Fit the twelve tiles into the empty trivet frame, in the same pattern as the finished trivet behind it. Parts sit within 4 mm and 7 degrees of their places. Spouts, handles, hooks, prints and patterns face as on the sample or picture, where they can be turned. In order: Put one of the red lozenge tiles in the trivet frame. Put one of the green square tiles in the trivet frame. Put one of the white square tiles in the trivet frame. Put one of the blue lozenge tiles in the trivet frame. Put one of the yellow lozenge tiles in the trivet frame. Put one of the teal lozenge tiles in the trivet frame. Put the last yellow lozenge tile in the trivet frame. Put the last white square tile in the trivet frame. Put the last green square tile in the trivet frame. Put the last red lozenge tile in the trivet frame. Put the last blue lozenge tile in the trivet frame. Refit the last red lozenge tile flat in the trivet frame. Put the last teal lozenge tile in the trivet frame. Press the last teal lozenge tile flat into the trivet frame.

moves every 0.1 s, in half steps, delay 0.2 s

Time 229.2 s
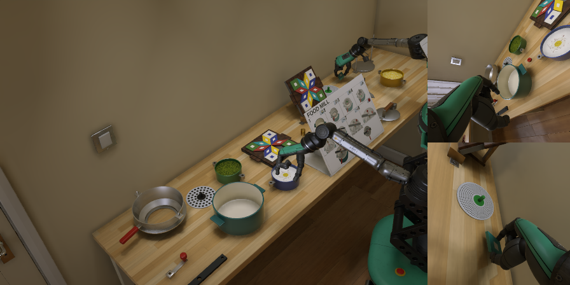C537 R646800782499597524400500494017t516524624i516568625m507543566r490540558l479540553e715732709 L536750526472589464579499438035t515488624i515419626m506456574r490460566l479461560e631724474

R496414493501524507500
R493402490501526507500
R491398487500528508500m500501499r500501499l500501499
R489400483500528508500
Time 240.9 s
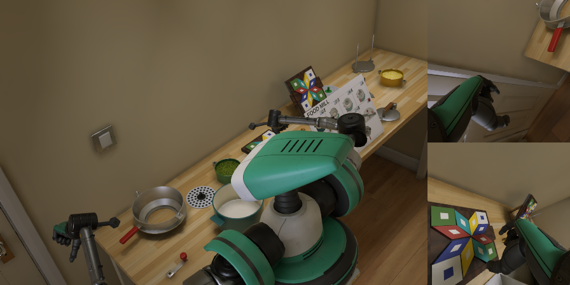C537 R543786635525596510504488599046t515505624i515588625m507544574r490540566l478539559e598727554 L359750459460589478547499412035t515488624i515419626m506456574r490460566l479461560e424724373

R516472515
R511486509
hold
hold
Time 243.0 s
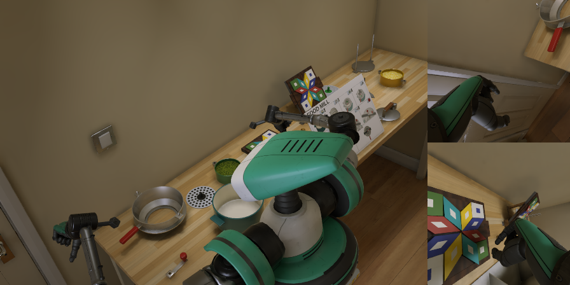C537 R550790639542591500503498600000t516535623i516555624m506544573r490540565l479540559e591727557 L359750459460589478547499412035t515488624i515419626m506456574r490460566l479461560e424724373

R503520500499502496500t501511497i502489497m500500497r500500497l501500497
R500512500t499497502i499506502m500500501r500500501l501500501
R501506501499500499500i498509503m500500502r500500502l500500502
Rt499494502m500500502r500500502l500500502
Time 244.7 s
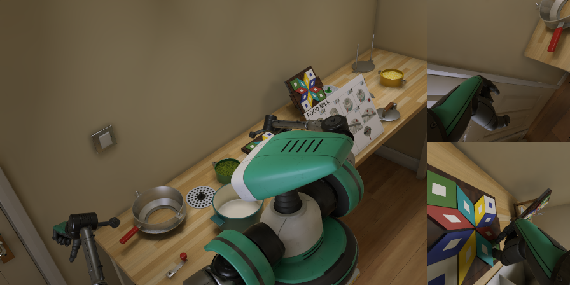C537 R549801639545589498504500600004t515533624i516560626m506543574r490540566l479539559e585731558 L359750459460589478547499412035t515488624i515419626m506456574r490460566l479461560e424724373

R494498500
R493500501
R493500501
R493500501
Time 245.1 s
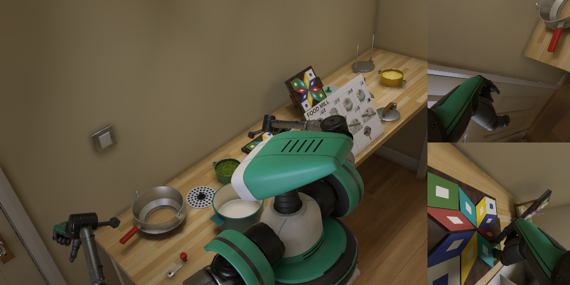C537 R548801639545589498504500600004t514533624i516560626m506543574r490540566l479539559e585731558 L359750459460589478547499412035t515488624i515419626m506456574r490460566l479461560e424724373

R496500498t502499500
R499498499
R501492499e503490500
R504484502
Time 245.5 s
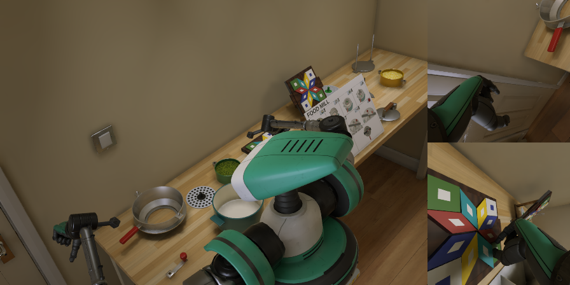C537 R547801639545589498504500600003t514534624i516560626m506543574r490540566l479539559e584731558 L359750459460589478547499412035t515488624i515419626m506456574r490460566l479461560e424724373

R505472506t502498501
R507460507t500497500i500503500
R500448511t499492500i499509500
R492440512t499499500i500503500
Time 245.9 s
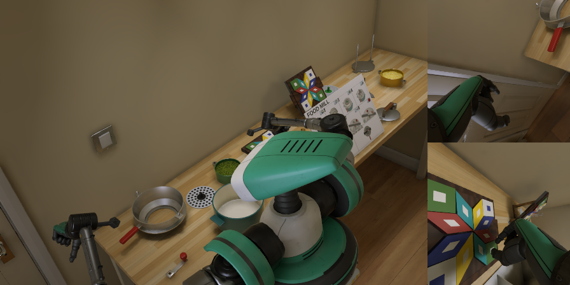C537 R548797640545589498504500600005t516532625i516560626m506543574r490540566l479539559e584730558 L359750459460589478547499412035t515488624i515419626m506456574r490460566l479461560e424724373

R488436514t499495500i499506500
R488434514t500499500i500502500
R490440512t500492500i500508500
R491450511t500499500i500501500
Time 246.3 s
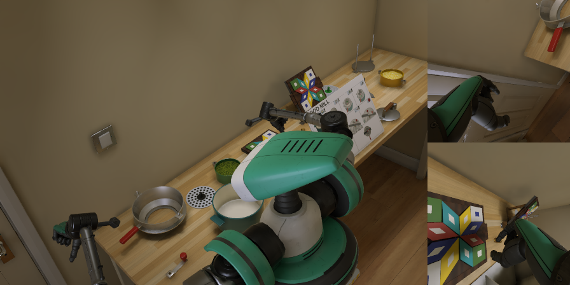C537 R546785642545589498504500600013t515527624i515567626m506543574r490540566l479539559e584727559 L359750459460589478547499412035t515488624i515419626m506456574r490460566l479461560e424724373

R494466508t500494500i500506500
R497478506t500491500i500509500
Rt500486500i500514500
R499496501
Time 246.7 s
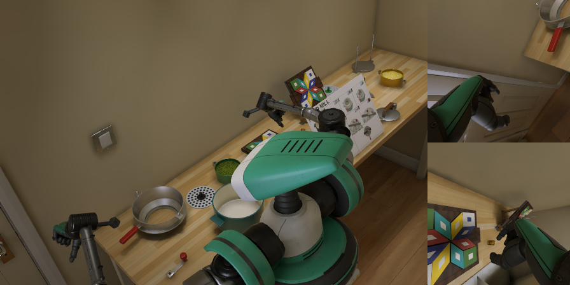C537 R545776644545589498504500600021t515522624i515572626m506543574r490540566l479539559e582724559 L359750459460589478547499412035t515488624i515419626m506456574r490460566l479461560e424724374

hold
hold
hold
hold
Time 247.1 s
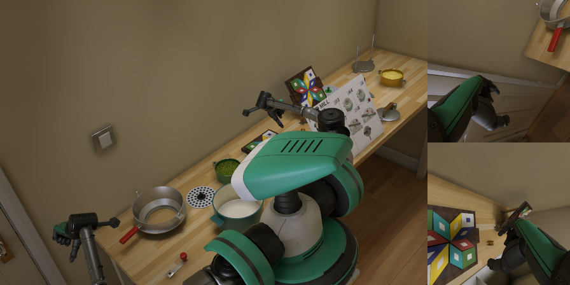C537 R545775645545589498504500600039t515510625i515584626m506543574r490540566l479539559e581724559 L359750459460589478547499412035t515488624i515419626m506456574r490460566l479461560e424724374

hold
hold
hold
hold
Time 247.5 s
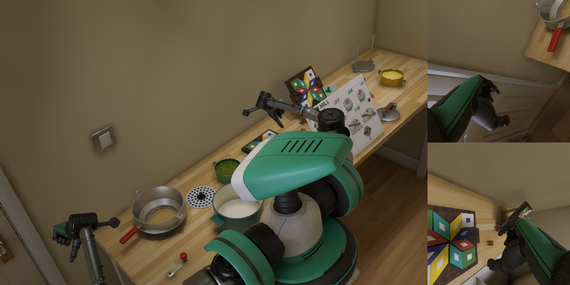C537 R545775645545589498504500600040t515509624i515584626m506543574r490540566l479539559e581724559 L359750459460589478547499412035t515488624i515419626m506456574r490460566l479461560e424724374

hold
hold
hold
hold
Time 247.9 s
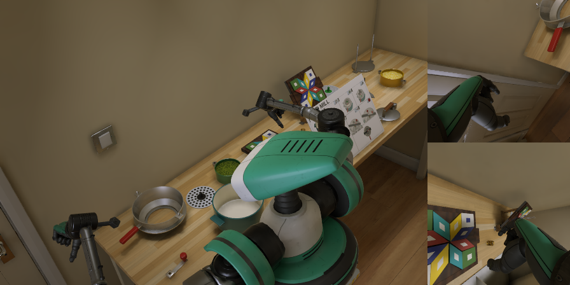C537 R545775645545589498504500600040t515509624i515584626m506543574r490540566l479539559e581724559 L359750459460589478547499412035t515488624i515419626m506456574r490460566l479461560e424724374

done
